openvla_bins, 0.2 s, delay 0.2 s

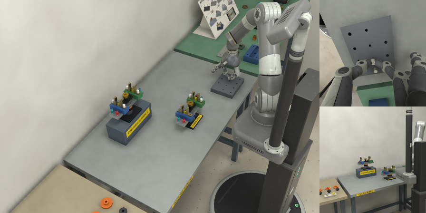R 430 -186 2216, 6 72 69, -68 -48 56, 7, tips 0 -15 175, 30 108 170, 0 15 177, -30 108 170. Base. Camera 1494, -6 -72 -69

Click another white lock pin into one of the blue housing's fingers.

111 127 96 127 112 113 0 128 128 128 128 127 129 128 128 128 128 127 128 128 128 128
